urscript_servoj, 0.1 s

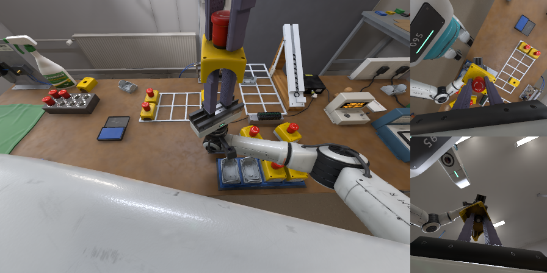R joints 57 6 -96 83 -121 -101 143, 365 37 430, 1 0 100, 71 -70 0, 25. L joints 129 16 -83 82 128 -110 -143, 367 38 459, -1 -1 -100, 62 78 -1, 35. Torso joints 369. Base. Head 13 57. Camera 138 15 544, 53 12 -84, 22 -98 0
servoj([1.0005, 0.0984, -1.6788, 1.4560, -2.1172, -1.7705, 2.4878]) # right
rq_move(205) # right
servoj([2.2466, 0.2735, -1.4528, 1.4356, 2.2266, -1.9121, -2.4926]) # left
rq_move(185) # left
set_torso([0.369])
set_base([0.000, 0.000, 0.0000])
set_head([0.2183, 1.0002])

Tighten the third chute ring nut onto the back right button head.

servoj([1.0007, 0.0981, -1.6788, 1.4560, -2.1168, -1.7704, 2.4896]) # right
rq_move(223) # right
servoj([2.2462, 0.2714, -1.4515, 1.4354, 2.2278, -1.9109, -2.4921]) # left
rq_move(205) # left
